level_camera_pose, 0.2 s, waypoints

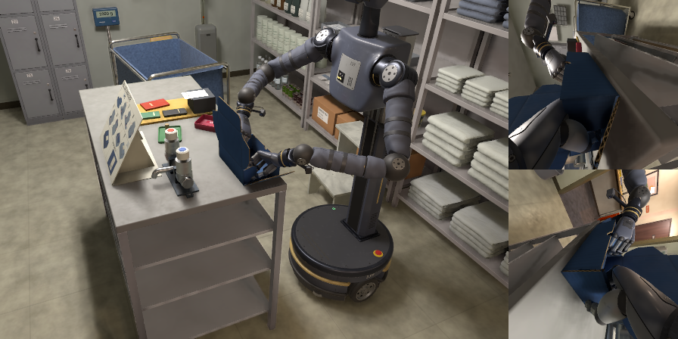R -62 872 1494, -52 81 -25, 43 0 -90, 4, tips 16 39 122, 23 57 124, 4 58 124, -12 59 120, -27 60 109. L 13 880 1299, -71 65 -25, 40 9 -91, 0, tips 16 -39 124, 21 -52 124, 5 -50 125, -12 -48 121, -26 -49 108. Base. Camera 1748, 1 55 84, 100 -2 0
R484718623448581475543500410004t500500500i500500500m500500500r500500500l500500500 L503720575429565475540509409000t500500500i500500500m500500500r500500500l500500500 B500500500

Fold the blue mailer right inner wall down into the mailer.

R484720623436570469543500410000t504528486i497485493m501494497r500498499l500499499 L503721576428565475539509408001t497473487i499520489m500504497r500502498l502503499
